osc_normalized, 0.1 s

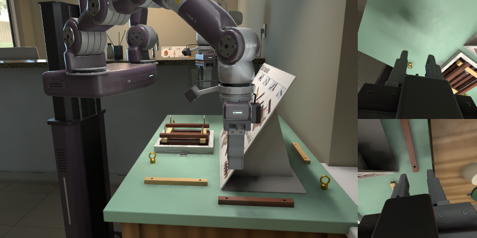R 556 -404 107, 0 0 -100, 22 -98 0, 36. L 329 209 172, -1 -1 -100, 60 -80 1, 36. Base. Camera 647 -975 338, -34 91 -25, 94 34 -2

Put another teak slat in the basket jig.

[0.000, 0.000, 0.000, 0.000, 0.000, 0.000, 0.23, 0.002, 0.052, 0.000, 0.002, 0.001, 0.015, 0.24, 0.000, 0.000, 0.000]
